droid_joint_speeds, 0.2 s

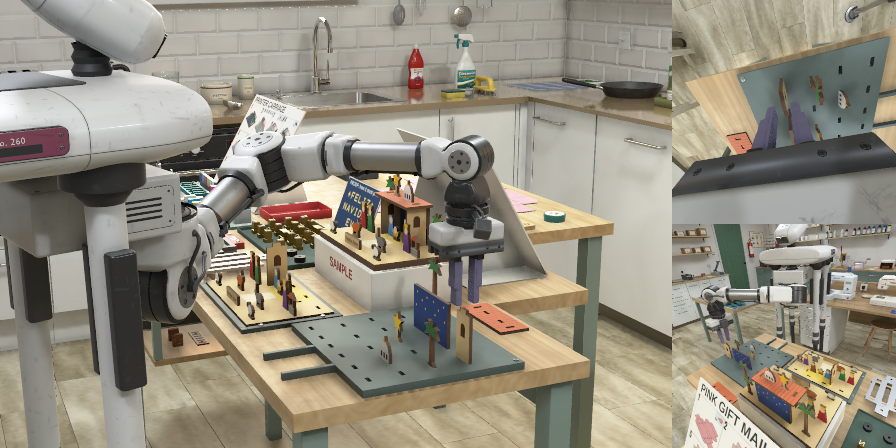R joints -36 107 83 101 71 94 37, 709 -145 972, 0 0 -100, -97 25 0, 20. Torso joints 570. Base. Camera -355 -1253 1483, 57 78 -25, 80 -59 -1

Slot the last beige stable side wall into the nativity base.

[0.01, -0.01, 0.01, 0.01, 0.01, -0.01, -0.01, 0.82, 0.000, 0.000, 0.000, 0.00]
